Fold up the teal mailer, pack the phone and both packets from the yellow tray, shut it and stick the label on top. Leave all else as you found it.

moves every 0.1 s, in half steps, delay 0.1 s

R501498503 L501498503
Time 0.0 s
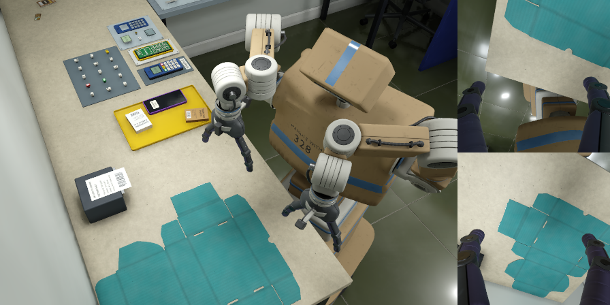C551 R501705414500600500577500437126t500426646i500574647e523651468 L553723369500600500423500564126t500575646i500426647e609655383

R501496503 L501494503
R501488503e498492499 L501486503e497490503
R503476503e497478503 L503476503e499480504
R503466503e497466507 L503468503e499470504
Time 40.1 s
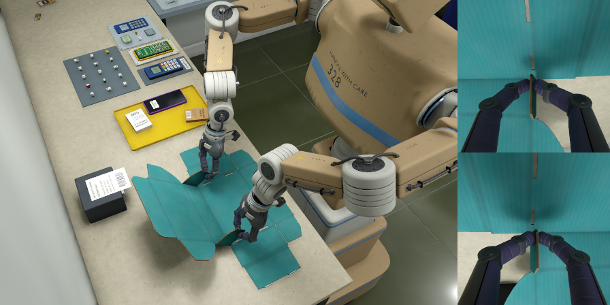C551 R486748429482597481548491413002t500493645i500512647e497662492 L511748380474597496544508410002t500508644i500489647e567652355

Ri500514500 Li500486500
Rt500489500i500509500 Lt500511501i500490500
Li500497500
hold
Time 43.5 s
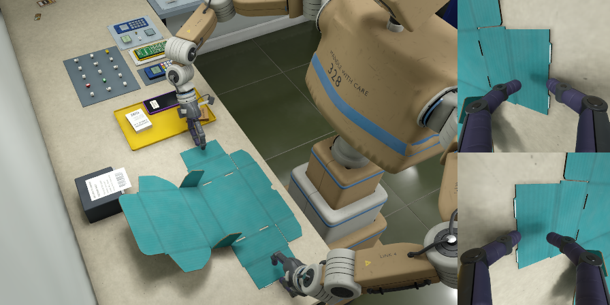C551 R480755463524585453540447425033t500475646i500525647e496671534 L536755357475585547540553425032t500525646i500476647e601662326

R508498490 L497498514t500500501
R508496490 L498496512
R507494492t500502500 L498492510
R507488494t500504500 L498488510t500497500
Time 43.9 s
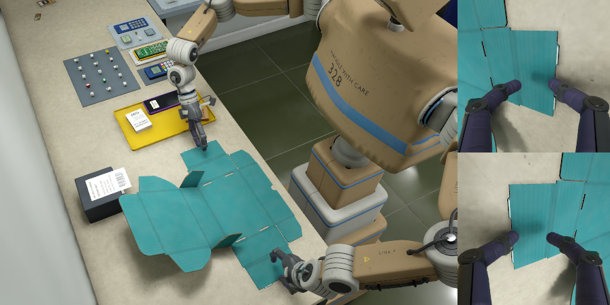C551 R480754461524585454540448424037t500471646i500525647e495670533 L535754358475585546540552425036t500528647i500476647e601662326

R507482494 L499482508t500495499
R507476494t500507499 L498478510t500493499
R507474492t500509498 L496474511t500491498
R509470488t500511498 L494470515t500490498
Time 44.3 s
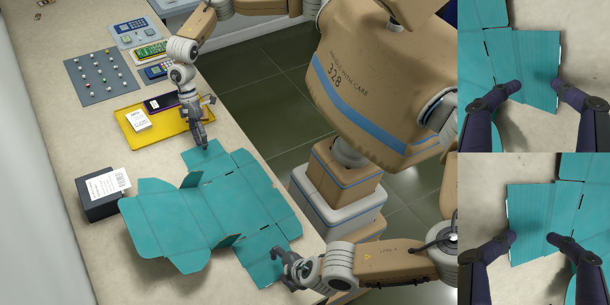C551 R481752461524585454540448424039t500469647i500525647e495669534 L535752358476585546541552425038t500531647i500476647e601661325

R511466483t500512498 L493466519t500489498
R512466479t500513497 L490466522t500487497
R516468474t500514497 L487468527t500486497
R518472468t500515497 L483472532t500486497
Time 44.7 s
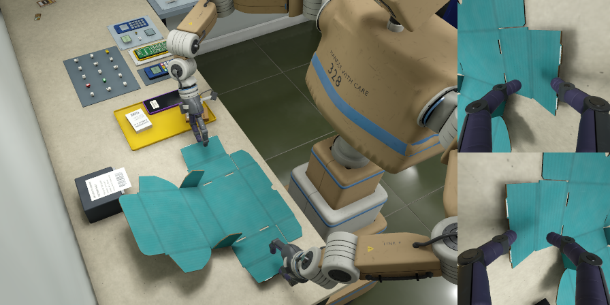C551 R481745459523586454540449424039t500469647i500525647e495666534 L534746360476586545541551425038t500531647i500476647e601657325

R522476464t500514497 L481476538t500486497e480490507
R518488468t500511498e494494481 L483486532
R510498485 L490496520
R500500504t500498501 L503502499t500501501
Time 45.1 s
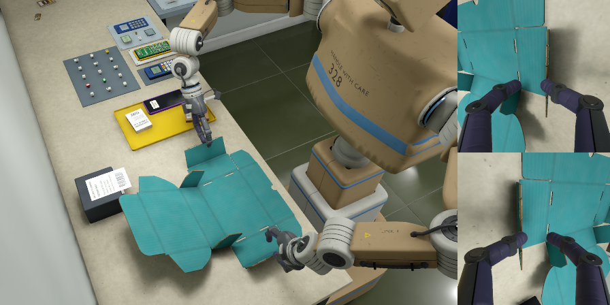C551 R484741454524586454540448424023t500485643i500525647e494664532 L531741366476586546540552425023t500516643i500476647e599654327

R489506530t500492502 L520506476t500507502
R481514544t500491502 L528514459t500509502
R476526551t500493502 L529526451
R506524545 L540524479
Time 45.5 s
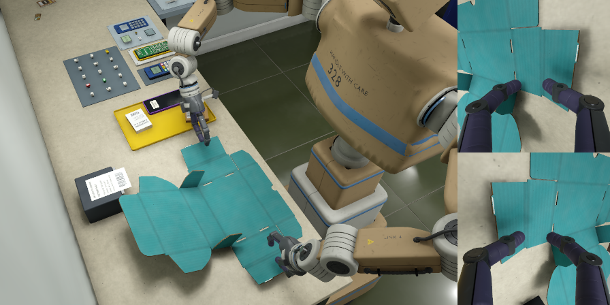C551 R482743459524585453540447425031t500477645i500525647e495665536 L534744360475585547540553425030t500523645i500476647e603656325

R561506536 L563506530
R603492526t500499500 L579492573
R619490519 L580490588e543502488
R604504497 L556506590e507506498
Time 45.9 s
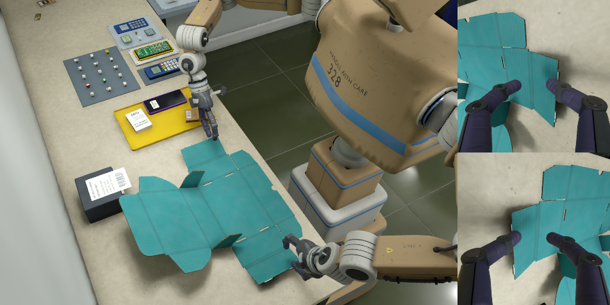C551 R495745466524585453540447425033t500475646i500525647e500667548 L548745368475585546540553425032t500524646i500476647e614657322

R579528466501498498500 L517528586
R551544455 L490542567
R523546472 L489546534
R511532489 L497532514
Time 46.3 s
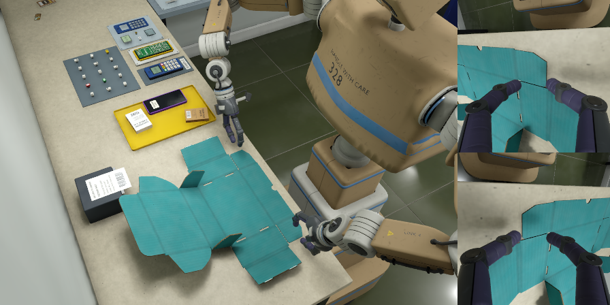C551 R510752460525585454540448425033t500475646i500525647e499673543 L550752383475585547540553425032t500524646i500476647e606663324

R506512500 L503512503
hold
L502498501
R500498500
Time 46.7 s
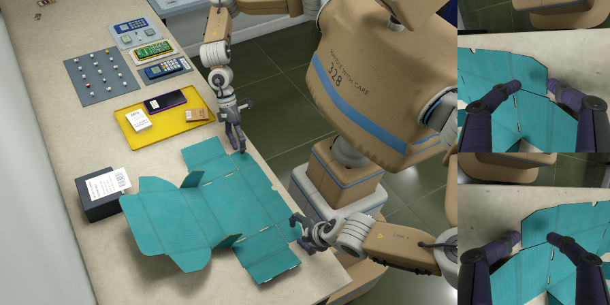C551 R510755460525585454540447425033t500475646i500525647e499674543 L551755384475585547540553425032t500524646i500476647e606664324

R504498495 L499498504
R509498486 L497498507
R513498483 L496498511
R510498485 L495498513
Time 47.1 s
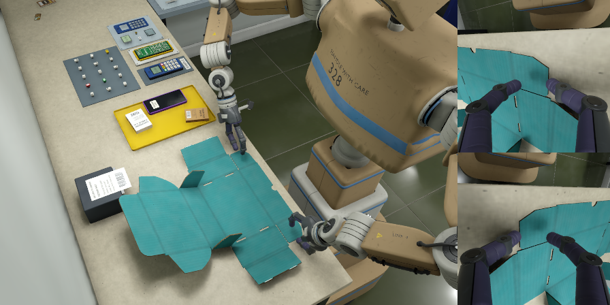C551 R511755458525585454540447425033t500475646i500525647e499675541 L550755385475585547540553425032t500524646i500476647e604665325

R508498490 L496498511t500501501
R507500492498500499500 L498498510
R507496494t500502500 L498496510
R507490494 L499490508t500498500
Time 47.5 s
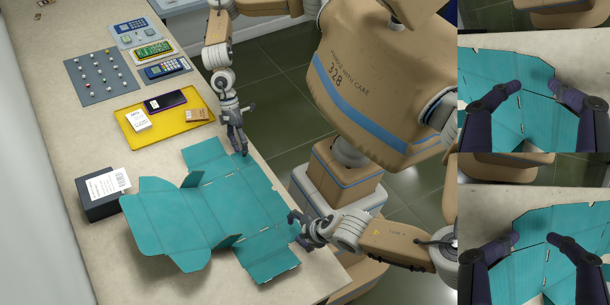C551 R512755457524585454540448425035t500473646i500525647e498675540 L549755386475585546540552425035t500527646i500476647e603664325

R505482493t500504500e494486498 L499482508t500497500
R505474493e494486498 L499476508t500495499
R507468492t500507499e495486496 L498470510t500493499
R509464486t500509498 L495466513t500492498
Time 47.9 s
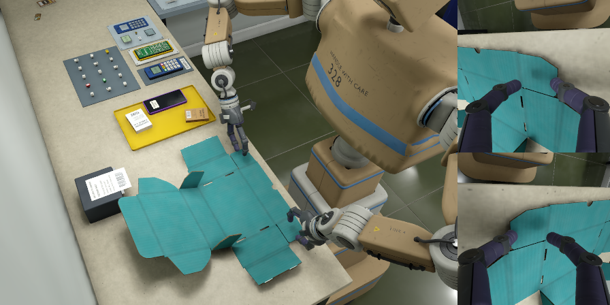C551 R512751456524585454540448425039t500470647i500525647e497672540 L549751387475585546540552425038t500531647i500476647e604662325

R513464483t500510498 L491464518t500491498e488480504
R516462476494500498500t500510498 L488462525505500504500t500490498e485480505
R518466470486500492500t500511498 L486464531512500507500t500489498
R518472468475500486500t500511498 L485470533525502514500t500488498
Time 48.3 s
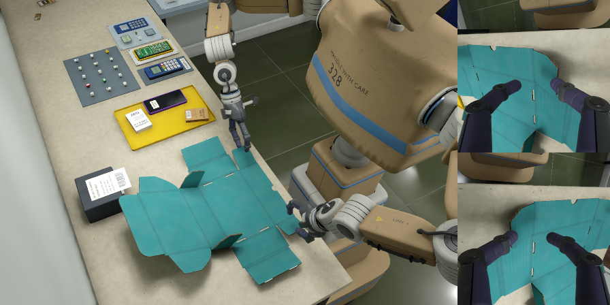C551 R514743453525585453540447425037t500472646i500525647e497669539 L547744389475585547540553425037t500530647i500476647e603658325

R521482467466498483500t500509498 L485480535536502518500t500489498
R518488468463498479500 L485490533538500519500t500496500
R516494474467500481500t500497501 L487494529533500519500t500502501
R516500476470502484500t500495502 L487500527530500518500t500505502
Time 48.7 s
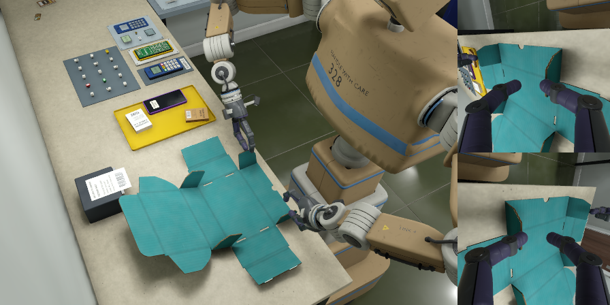C551 R518739446535569436532427439025t500483644i500525647e500675544 L544739397466569564533573439024t500516644i500476647e609665323

R516506474479502492500t500493502 L487506527517500511500t500507502
R518514470497500501500 L486514531501500503500t500506501
R522520464516500508500 L481520538486500492500
R524524460527500514500 L480524542473498486500t500502500
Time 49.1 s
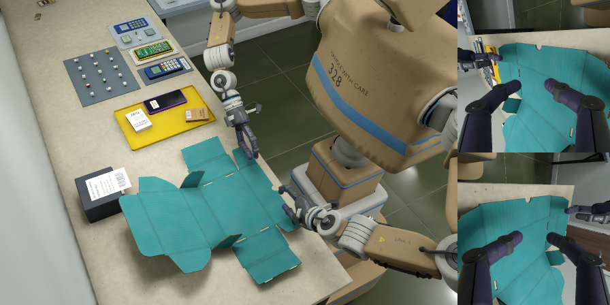C551 R521742439537562431529422445032t500476646i500525647e499680539 L540742403464562570529579445031t500524646i500476647e603670326

R523528462532500517500t500499500 L481528540468498483500
R520530469533500519500 L485530535466500483500e404476551
R516528476528500517500 L488528525470500484500e416478552
R510524485521500512500 L493524519478500490500e438488545
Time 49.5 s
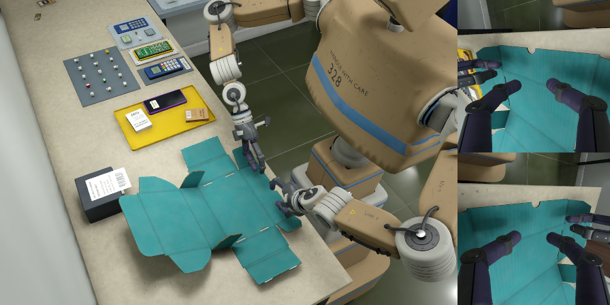C551 R525748433530578445537437431033t500475646i500525647e496679524 L537748410471578556536563432032t500525646i500476647e589667333

R505514491512500507500 L496514509487500495500
R503506497 L500506504494500498500
R502494505501502509500e497488497 L505494498493500506500
R497478514496502522500 L510478491484498515500
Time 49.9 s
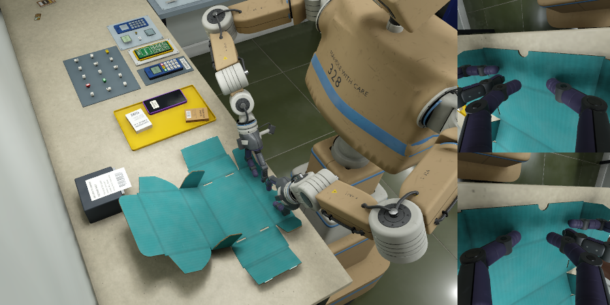C551 R526752430525585453540447425033t500475646i500525647e495677514 L535752412475585547539553425032t500525646i500476647e580665339

R493468519494502534500 L515468484476498523500
R493470523495502536500 L513468482474498524500
R491474524497504537500 L515474478470496523500
R487480527501506537500 L516480476469494520500
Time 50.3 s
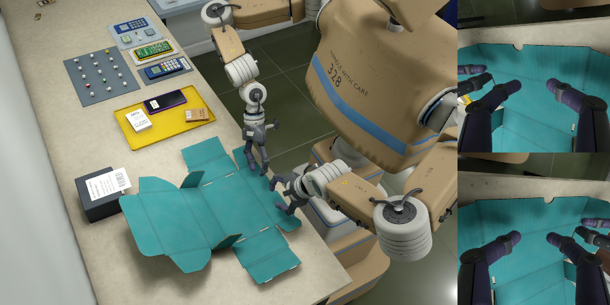C551 R523747434503586450550455426033t500475646i500525647e494673515 L537747408460586531533545417032t500525646i500476647e580660339

R487484529504506536500 L514484473469492518500
R487488529505508536500 L517490472468492516500
R488494525506510534500e509462409 L516494474467490513500
R488500521509512531500e528446376 L512500475467488509500
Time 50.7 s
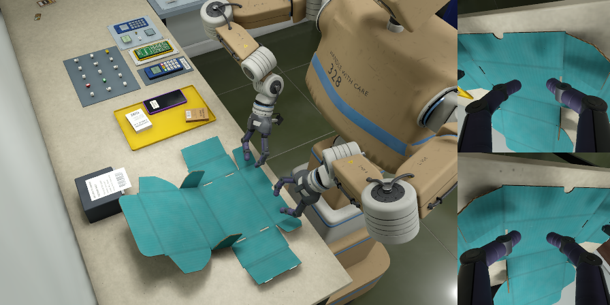C551 R520744440478585452556471423033t500475646i500525647e495667503 L540744401448585509532530410033t500525646i500476647e569654351

R488506519514514531500e553440345 L508506479466486506500e419468662
R488510515516516532500e588436326 L505510481464482505500e434474685
R489506511513516527500e588450364 L503506486473484505500e465490647
R492500505e549472437 L502502494486490503500
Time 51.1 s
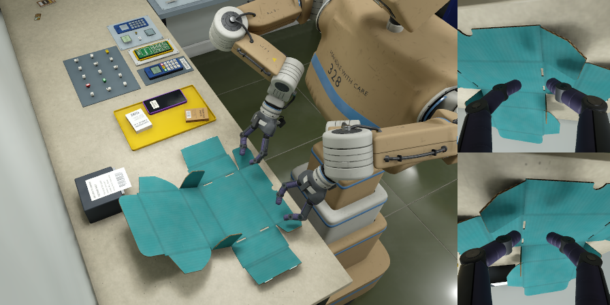C551 R516746444456581462554489416033t500475646i500525647e509655472 L541746396444582485540511409033t500525646i500476647e557649383

Re513490483
hold
L503498499498500499500
hold
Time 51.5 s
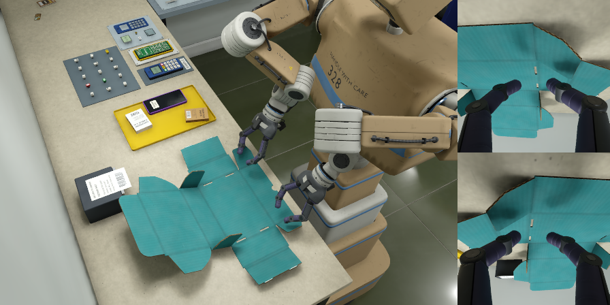C551 R515746444453581465551493414033t500475646i500525647e511654470 L541746396444581481542508410033t500525646i500476647e557650386

R506498502
hold
L506498502
hold
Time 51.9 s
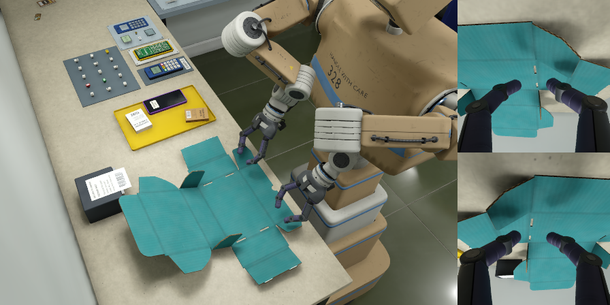C551 R515746444453581465551493414033t500475646i500525647e512654469 L541746395444580480542507410033t500525646i500476647e557650386

hold
hold
R499492519497498484500e449480566 L515492489514502492500
R495484535497494469500 L526484476529506485500
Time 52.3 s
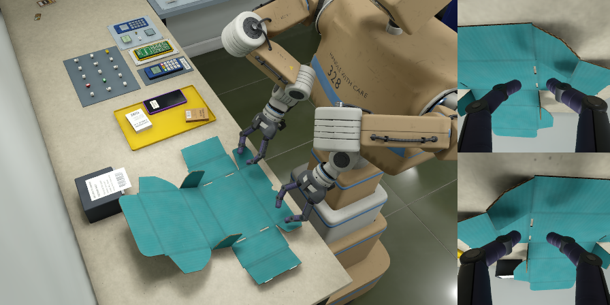C551 R516746445454581465551492415033t500475646i500525647e508652474 L542746396445581481542508410033t500525646i500476647e557649380

R493478536493492461500 L528478472537508482500
R495478535493492461500 L527478474536508484500
R495480535491492460500 L526482476538510484500
R494488532492490459500 L524488475538510484500
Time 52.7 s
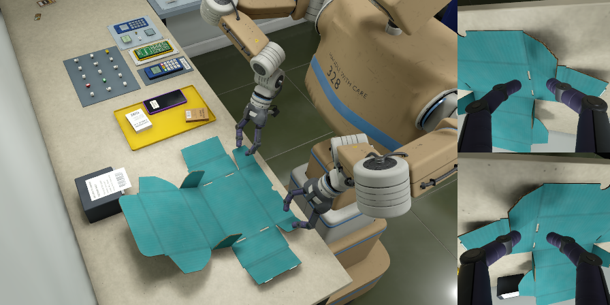C551 R514743452475589461551478417033t500475646i500525647e494651505 L547743390454589501541522411033t500525646i500476647e574648346

R488500525492490459500 L516500474538510484500
R485512522491492460500 L509512476538508484500
R482522519491492460500 L505522476539508483500
R484526513493492463500 L503526482535508486500
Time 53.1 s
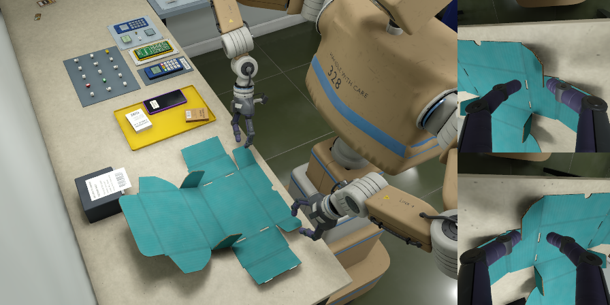C551 R512744458508589455545457422033t500475646i500525647e496659539 L551744385467589532539543419033t500525646i500476647e605657324

R498528495495494473500 L495528502525506490500
R514522475497498484500 L487522523513504494500
R518506470 L486504531
R516484474e493490474 L489484530e470490512
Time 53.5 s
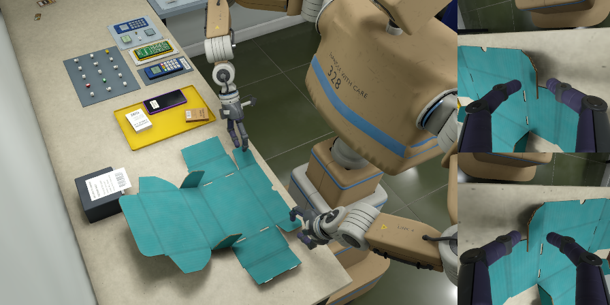C551 R512749456524585453540447425033t500475646i500525647e495663538 L549750386475585546539553425033t500525646i500476647e605661324

R517472477498500499500 L490472526502500501500
R515468478494500498500 L491470524506500502500
R514472480484500492500 L491472522516500508500
R514474480473500486500 L490474522528500515500
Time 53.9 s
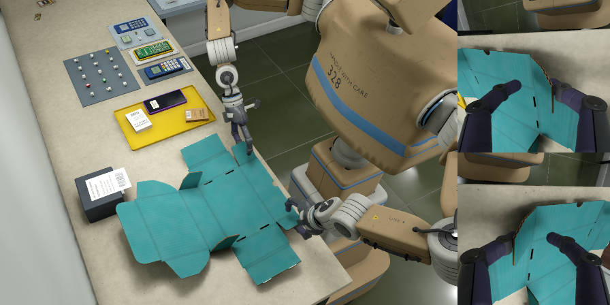C551 R515745450525584452539445426033t500475646i500525647e494661534 L547746392475584548539554426033t500525646i500476647e601659326

R514480480468500483500 L490480522533500519500
R512486481466500483500 L490486522533500519500
R512492481468500483500 L490492522530500516500
R512498479475500488500 L490498522525498514500
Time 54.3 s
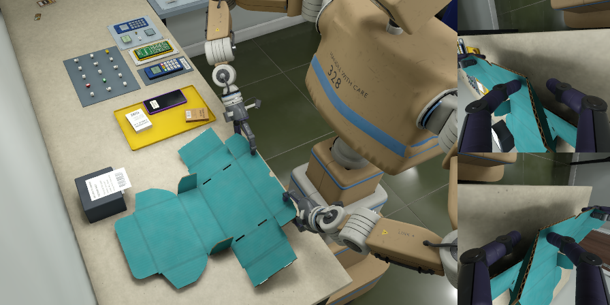C551 R518741445535566434531425441033t500475646i500525647e497669542 L544741397465566567531575442033t500525646i500476647e609667323

R517504472491500496500 L487504529509498505500
R520510465507500505500 L484510537491500496500
R522518459522500510500e479488426 L480516542479500488500e422486526
R524524460530500516500e477478402 L480524542470500484500
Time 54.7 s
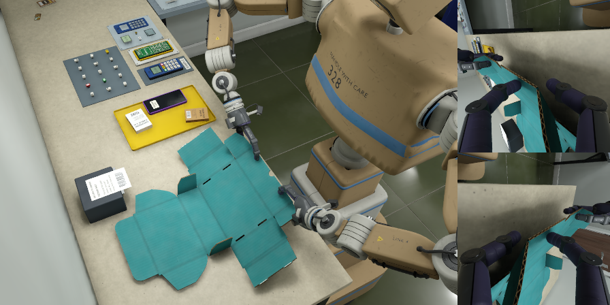C551 R522743438536564432530423444033t500475646i500525647e495671533 L540743404464564568530577443033t500525646i500476647e601669326

R522528465533500519500 L482528536466500483500
R519530473532500518500 L486530531468500483500
R515524478525500514500 L490526526475500488500
R514516480517500511500t500510498i500490499 L491518524481500493500t500490498i500509499
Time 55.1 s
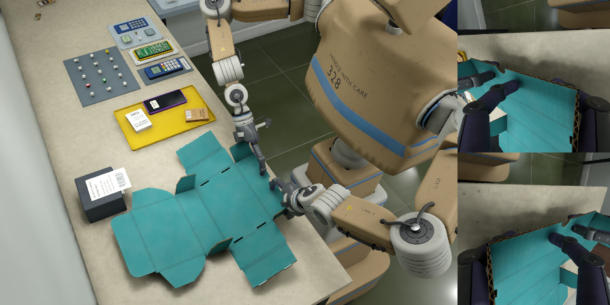C551 R524750433528580447537441429048t500465647i500530646e493668517 L537750409472580553538560429048t500535647i500471646e585666334

R513508482t500521495i500476494 L494510521486502492500t500478495i500523495
R512500485509498510500t500532492i500463488 L495500518488502498500t500467491i500537488
R507482494506498524500t500534490i500459485 L500482511477502509500t500465490i500541486
R505468504505500538500t500531492 L508468501465500519500
